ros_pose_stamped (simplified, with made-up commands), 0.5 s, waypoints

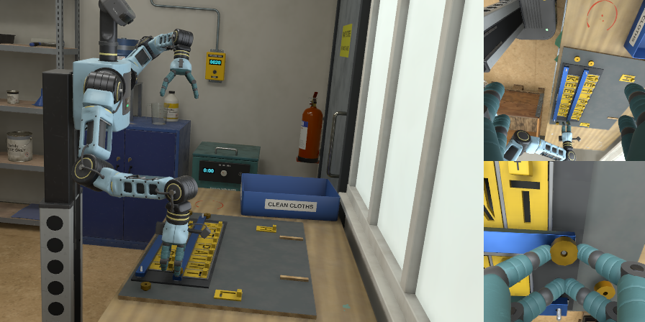R 310 -568 51, -8 -1 -100, -10 -100 2, 19, tips 18 -18 130, 19 18 131, -19 5 127, -19 -5 127. L 302 139 445, -1 -34 -94, 100 0 -1, 112, tips 19 66 131, 19 -66 131, -19 -66 131, -19 66 131. Base. Camera 330 -1801 652, 12 97 -23, 99 -10 7
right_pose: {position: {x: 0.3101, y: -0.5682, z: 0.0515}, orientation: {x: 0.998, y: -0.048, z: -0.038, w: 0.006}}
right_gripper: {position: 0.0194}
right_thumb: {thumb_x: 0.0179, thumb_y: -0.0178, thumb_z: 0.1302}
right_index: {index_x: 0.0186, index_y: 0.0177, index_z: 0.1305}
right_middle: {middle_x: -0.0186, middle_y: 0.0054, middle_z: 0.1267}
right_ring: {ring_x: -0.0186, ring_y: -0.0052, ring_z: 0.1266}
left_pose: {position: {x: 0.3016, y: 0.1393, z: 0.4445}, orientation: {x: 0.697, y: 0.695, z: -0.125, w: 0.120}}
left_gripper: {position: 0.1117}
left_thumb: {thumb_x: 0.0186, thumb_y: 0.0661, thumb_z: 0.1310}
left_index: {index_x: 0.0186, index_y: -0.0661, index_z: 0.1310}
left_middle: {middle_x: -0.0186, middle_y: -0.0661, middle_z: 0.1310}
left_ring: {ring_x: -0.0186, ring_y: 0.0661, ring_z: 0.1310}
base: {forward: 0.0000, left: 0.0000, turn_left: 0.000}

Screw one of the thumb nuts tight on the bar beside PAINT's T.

right_pose: {position: {x: 0.3110, y: -0.5633, z: 0.0521}, orientation: {x: 0.982, y: -0.186, z: -0.040, w: 0.000}}
right_gripper: {position: 0.0057}
right_thumb: {thumb_x: 0.0185, thumb_y: -0.0074, thumb_z: 0.1270}
right_index: {index_x: 0.0186, index_y: 0.0018, index_z: 0.1249}
right_middle: {middle_x: -0.0186, middle_y: 0.0019, middle_z: 0.1253}
right_ring: {ring_x: -0.0186, ring_y: -0.0018, ring_z: 0.1254}
left_pose: {position: {x: 0.3016, y: 0.1395, z: 0.4445}, orientation: {x: 0.697, y: 0.695, z: -0.125, w: 0.120}}
base: {forward: 0.0000, left: -0.0001, turn_left: 0.000}
